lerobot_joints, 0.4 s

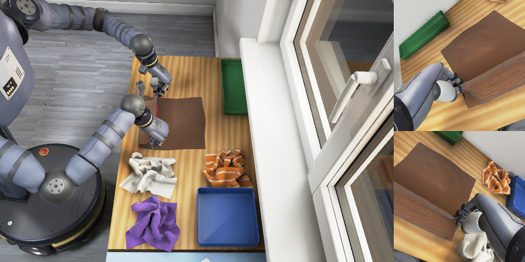R joints 64 16 -67 88 49 -87 57, 552 12 806, -29 7 -95, 95 15 -28, 0, tips 15 47 122, 22 53 126, 5 52 125, -11 44 119, -27 49 109. L joints 45 46 -45 108 50 -91 56, 520 220 802, -26 -15 -95, -95 -15 28, 0, tips 14 -51 120, 22 -56 127, 3 -48 123, -11 -42 119, -28 -49 109. Torso joints 593. Base. Camera 755 -698 1846, -4 59 -80, 99 14 5
{"right_j1.pos": 63.6, "right_j2.pos": 15.8, "right_j3.pos": -66.8, "right_j4.pos": 88.5, "right_j5.pos": 49.3, "right_j6.pos": -86.8, "right_j7.pos": 57.3, "right_grip.pos": 0, "right_thumb_x.pos": 15.0, "right_thumb_y.pos": 46.7, "right_thumb_z.pos": 122.0, "right_index_x.pos": 21.5, "right_index_y.pos": 53.3, "right_index_z.pos": 126.3, "right_middle_x.pos": 4.7, "right_middle_y.pos": 52.0, "right_middle_z.pos": 125.3, "right_ring_x.pos": -11.5, "right_ring_y.pos": 44.2, "right_ring_z.pos": 119.2, "right_little_x.pos": -27.2, "right_little_y.pos": 49.0, "right_little_z.pos": 109.4, "left_j1.pos": 45.4, "left_j2.pos": 45.9, "left_j3.pos": -45.2, "left_j4.pos": 108.5, "left_j5.pos": 49.9, "left_j6.pos": -91.0, "left_j7.pos": 56.1, "left_grip.pos": 0, "left_thumb_x.pos": 14.4, "left_thumb_y.pos": -51.3, "left_thumb_z.pos": 120.3, "left_index_x.pos": 21.9, "left_index_y.pos": -55.8, "left_index_z.pos": 127.1, "left_middle_x.pos": 2.6, "left_middle_y.pos": -47.6, "left_middle_z.pos": 123.3, "left_ring_x.pos": -11.4, "left_ring_y.pos": -42.2, "left_ring_z.pos": 118.9, "left_little_x.pos": -28.0, "left_little_y.pos": -48.8, "left_little_z.pos": 109.4, "t1.pos": 592.8, "forward.pos": 0.0, "left.pos": 0.0, "turn_left.pos": 0.0}

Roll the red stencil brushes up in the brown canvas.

{"right_j1.pos": 63.9, "right_j2.pos": 15.2, "right_j3.pos": -66.8, "right_j4.pos": 86.8, "right_j5.pos": 50.0, "right_j6.pos": -87.2, "right_j7.pos": 56.4, "right_grip.pos": 0, "right_thumb_x.pos": 19.7, "right_thumb_y.pos": 76.7, "right_thumb_z.pos": 104.3, "right_index_x.pos": 18.9, "right_index_y.pos": 29.3, "right_index_z.pos": 114.3, "right_middle_x.pos": 5.0, "right_middle_y.pos": 41.9, "right_middle_z.pos": 120.0, "right_ring_x.pos": -11.4, "right_ring_y.pos": 44.5, "right_ring_z.pos": 119.1, "right_little_x.pos": -27.0, "right_little_y.pos": 49.0, "right_little_z.pos": 109.4, "left_j1.pos": 45.7, "left_j2.pos": 45.5, "left_j3.pos": -45.2, "left_j4.pos": 107.4, "left_j5.pos": 50.6, "left_j6.pos": -91.4, "left_j7.pos": 55.5, "left_grip.pos": 0, "left_thumb_x.pos": 19.4, "left_thumb_y.pos": -76.7, "left_thumb_z.pos": 104.6, "left_index_x.pos": 19.0, "left_index_y.pos": -28.6, "left_index_z.pos": 114.1, "left_middle_x.pos": 4.4, "left_middle_y.pos": -41.2, "left_middle_z.pos": 119.8, "left_ring_x.pos": -11.4, "left_ring_y.pos": -42.2, "left_ring_z.pos": 118.9, "left_little_x.pos": -27.9, "left_little_y.pos": -48.7, "left_little_z.pos": 109.4, "t1.pos": 592.8, "forward.pos": 0.0, "left.pos": 0.0, "turn_left.pos": 0.0}
